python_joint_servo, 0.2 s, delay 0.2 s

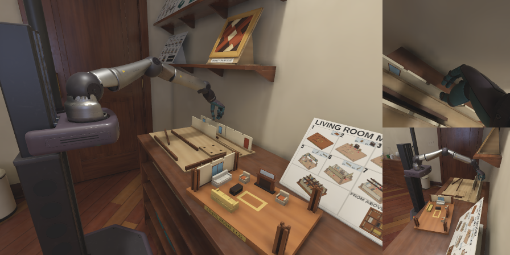R joints -30 78 -38 39 33 35 10, 803 216 124, 0 -1 -100, 100 -1 0, 17, tips 15 31 124, 24 62 125, 7 63 126, -10 40 66, -21 39 59. Torso joints 695. Base. Camera 71 -766 460, 46 83 -32, 88 -48 2
arm.servo_j([-0.517, 1.358, -0.666, 0.676, 0.570, 0.612, 0.179])
arm.gripper.move(0.017)
arm.move_thumb(0.015, 0.031, 0.124)
arm.move_index(0.024, 0.062, 0.125)
arm.move_middle(0.007, 0.063, 0.126)
arm.move_ring(-0.010, 0.040, 0.066)
arm.move_little(-0.021, 0.039, 0.059)
torso.move(0.695)
base.move(0.000, 0.000, 0.000)

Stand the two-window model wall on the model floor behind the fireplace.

arm.servo_j([-0.508, 1.373, -0.658, 0.651, 0.571, 0.613, 0.171])
arm.move_ring(-0.010, 0.040, 0.065)
arm.move_little(-0.021, 0.039, 0.060)
